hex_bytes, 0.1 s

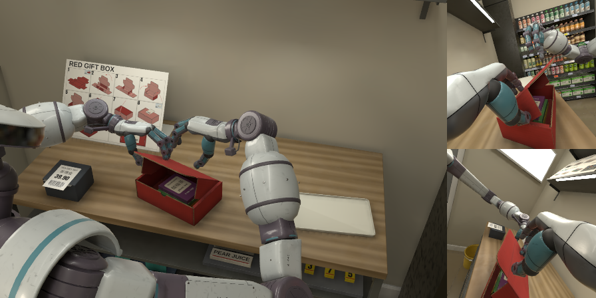R -91 811 1097, -44 88 17, -72 -46 52, 70, tips 21 13 153, 30 103 155, 6 103 154. L -208 932 1219, 48 77 -42, -85 52 -2, 60, tips 21 -18 153, 30 -99 155, 6 -98 154. Base. Camera 1057, 1 59 81, 100 -2 0

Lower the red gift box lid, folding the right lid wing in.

8438EB84D8427EC75169F8008008008008008008008008008047F87F37DC7F97F57DC7F88237F78007F380A8007E4801800800800
